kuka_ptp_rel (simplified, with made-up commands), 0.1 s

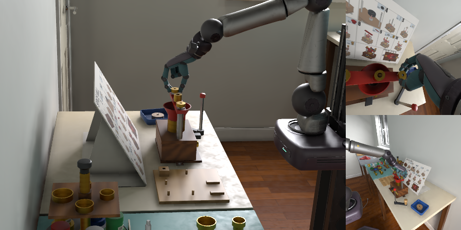R joints 7 3 6 107 -26 40 43, 514 -48 199, -1 0 -100, 87 -49 -1, 20, tips 10 30 124, 24 64 125, 6 66 126, -10 41 58, -21 41 53. Torso joints 559. Base. Camera 776 1777 801, -13 -93 -35, -99 12 4

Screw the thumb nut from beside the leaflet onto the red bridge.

PTP_REL {A1 -1.10, A2 0.97, A3 0.14, A4 -0.96, A5 -2.08, A6 3.28, A7 5.98}
GRIP(4.2)
SET_thumb({thumb_x 0.2, thumb_y -1.9, thumb_z 0.9})
SET_middle({middle_x 0.2, middle_y 1.3, middle_z 1.0})
SET_ring({ring_x 0.1, ring_y 0.8, ring_z -1.0})
SET_little({little_x -0.2, little_y 0.3, little_z -1.0})
